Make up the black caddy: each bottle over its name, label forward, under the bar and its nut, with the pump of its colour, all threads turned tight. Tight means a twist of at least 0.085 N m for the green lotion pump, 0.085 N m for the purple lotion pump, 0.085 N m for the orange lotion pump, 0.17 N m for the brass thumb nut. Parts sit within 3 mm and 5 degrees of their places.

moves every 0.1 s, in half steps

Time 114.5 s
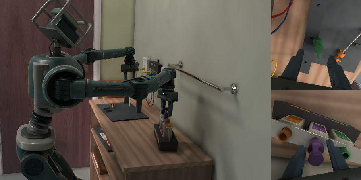C514 R547637658500600500441500580041e508586595 L496627801506600503409507459045e429579760

hold
R500500500
R500500500500500503482
hold
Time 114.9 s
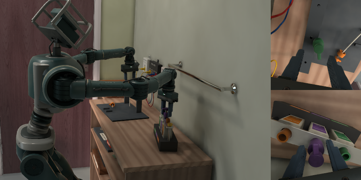C514 R547637658499600500441499581035e508587595 L496627801506600503409507459045e429579760

R500500500500500500500
R500500500
hold
hold
R500500500500500500495
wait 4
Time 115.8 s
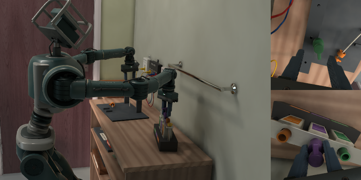C514 R547637658499600500441500581028e508587595 L496627801506600503409507459045e429579760

R500500500500544500500
R500500500500588500500
R500500500500606500500
R500500500499606501500
